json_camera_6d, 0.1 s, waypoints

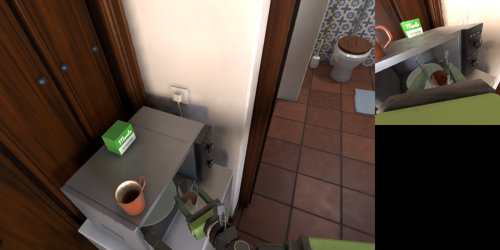R -1 227 715, -48 -31 82, 84 -42 34, 61. Camera 853, -8 -72 -69
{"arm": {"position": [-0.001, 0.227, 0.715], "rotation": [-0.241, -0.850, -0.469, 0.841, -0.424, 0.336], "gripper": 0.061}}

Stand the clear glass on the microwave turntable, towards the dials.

{"arm": {"position": [0.003, 0.254, 0.740], "rotation": [-0.238, -0.842, -0.484, 0.835, -0.432, 0.340], "gripper": 0.047}}
